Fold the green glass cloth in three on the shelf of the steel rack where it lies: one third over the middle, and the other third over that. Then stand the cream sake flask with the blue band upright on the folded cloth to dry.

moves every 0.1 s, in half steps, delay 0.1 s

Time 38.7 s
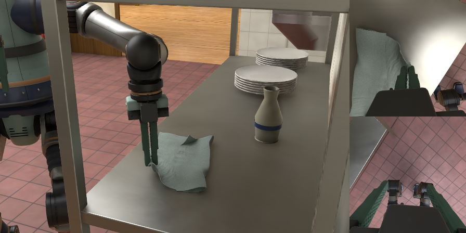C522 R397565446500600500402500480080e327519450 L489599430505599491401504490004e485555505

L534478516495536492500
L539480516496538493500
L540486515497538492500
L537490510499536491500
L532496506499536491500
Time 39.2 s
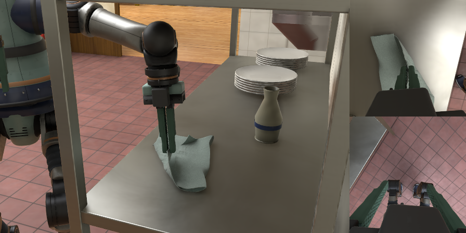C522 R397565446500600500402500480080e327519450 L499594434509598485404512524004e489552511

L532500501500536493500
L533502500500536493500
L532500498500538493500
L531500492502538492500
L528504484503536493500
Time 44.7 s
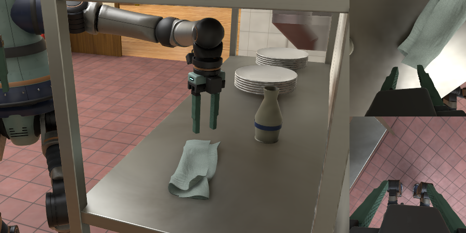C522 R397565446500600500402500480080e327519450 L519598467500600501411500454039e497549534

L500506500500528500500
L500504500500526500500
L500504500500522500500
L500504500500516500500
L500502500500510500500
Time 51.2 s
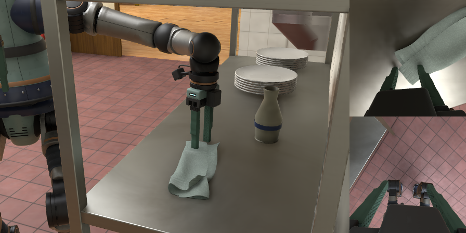C522 R397565446500600500402500480080e327519450 L516605462499600497437497422039e496553531

L487508487501500502490
L487508487502500499490
L488508489502502499490
L493508493503500501490
L495510496503500501490
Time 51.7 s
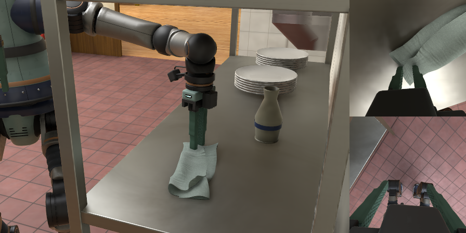C522 R397565446500600500402500480080e327519450 L513605459499600497437497422012e495554529

L498510501503500501494
L499510503501500502495
hold
hold
L505508508502500499536
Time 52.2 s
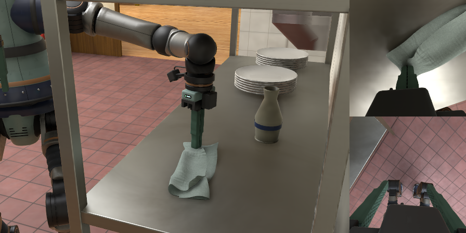C522 R397565446500600500402500480080e327519450 L513605459498600497437496422000e495554529

L511508514
L512508516
L512508516
L508508512
L504504507
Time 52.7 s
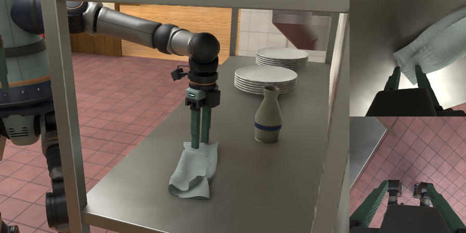C522 R397565446500600500402500480080e327519450 L516605462499600497437497422036e496553532

L499494503
L499480503
L500468500
L500466500
L500482500
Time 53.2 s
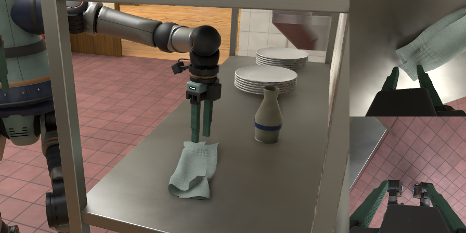C522 R397565446500600500402500480080e327519450 L516599463499600497437497422036e496552531

hold
hold
L500500500
L500500500500502500500
L502500499500514500500
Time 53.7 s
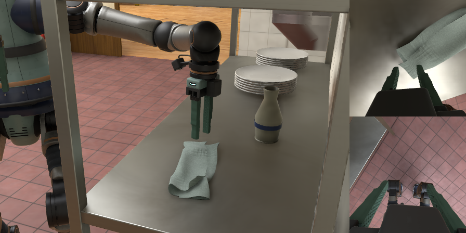C522 R397565446500600500402500480080e327519450 L516599463499600497437497423036e496551531

L502500499500524500500
L503500498500530500500
L503502498500534500500
L504502500500536500500
L504500500500534500500
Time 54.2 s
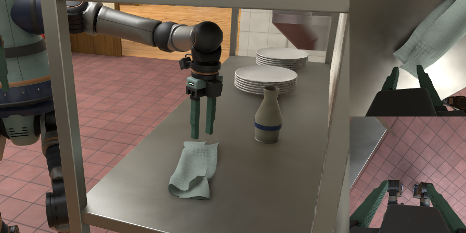C522 R397565446500600500402500480080e327519450 L517599462498600498420497440036e496551530

L503498498500534500500
L503500498502534499500
L503500498502534499500
L504500500500534500500
L504500500500534500500
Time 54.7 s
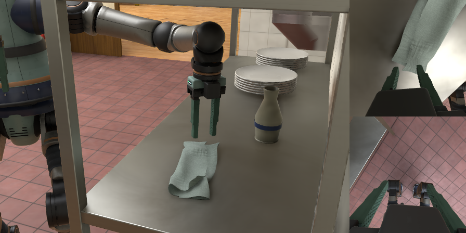C522 R397565446500600500402500480080e327519450 L518599462498600499404498472036e495551528

L504500500500534500500
L503500498500534500500
L503500498500534500500
L503502498500534500500
L503502498500534500500
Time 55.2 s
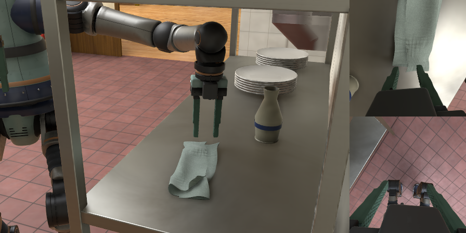C522 R397565446500600500402500480080e327519450 L519599462498600500400498504036e495551527

L503500498500534500500
L504500500500536500500
L504500500500534500500
L503500498500532500500
L503500498500530500500
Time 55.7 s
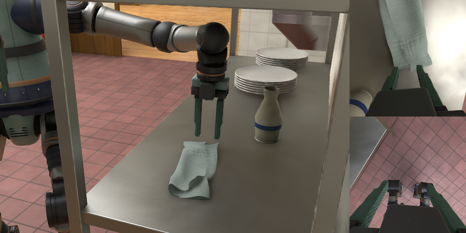C522 R397565446500600500402500480080e327519450 L520599461499600501406498535036e495551526

L503500501500524500500
L503500501499514498500
hold
hold
hold
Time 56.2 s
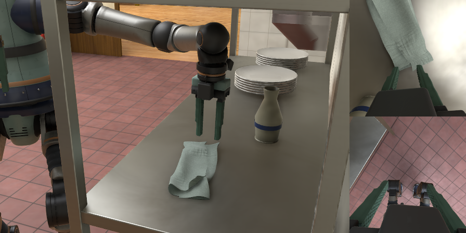C522 R397565446500600500402500480080e327519450 L521599461499600500411499546036e495551526

L498508501
L497520502501498502500
L495528503
L497530502500498500500
L498524501
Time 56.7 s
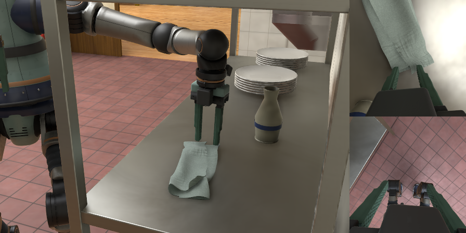C522 R397565446500600500402500480080e327519450 L520604462499600501411499545036e495552527

L500516500
L500514500
L500510500
hold
hold
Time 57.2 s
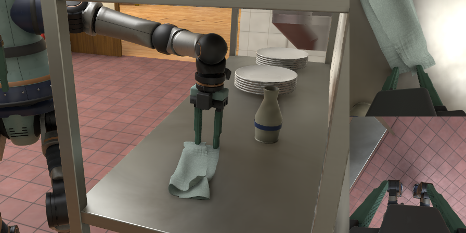C522 R397565446500600500402500480080e327519450 L520605461499600500410499545036e495553527

hold
L506510498501500502490
L513510494501500502490
L515510493503500501490
L511510495503500501490
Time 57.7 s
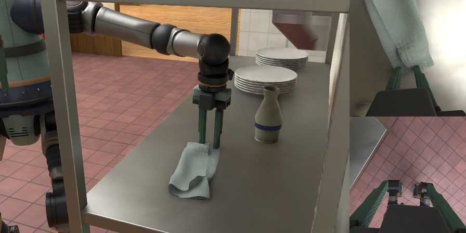C522 R397565446500600500402500480080e327519450 L522605460499600500410499544022e494553525

L508510497501502502490
L503510501501502502492
hold
hold
hold
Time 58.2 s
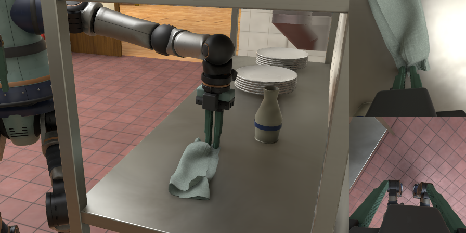C522 R397565446500600500402500480080e327519450 L523605460499600500411499545009e494553524

L498510501502500499497
L498510501502500499507
hold
hold
hold
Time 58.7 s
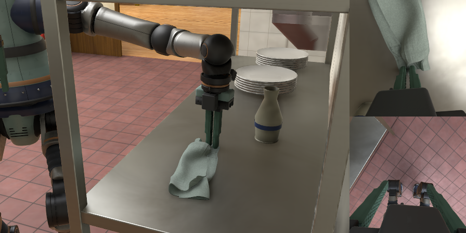C522 R397565446500600500402500480080e327519450 L523605460500600500411500545006e494553524

hold
hold
hold
L500508500
L500498500
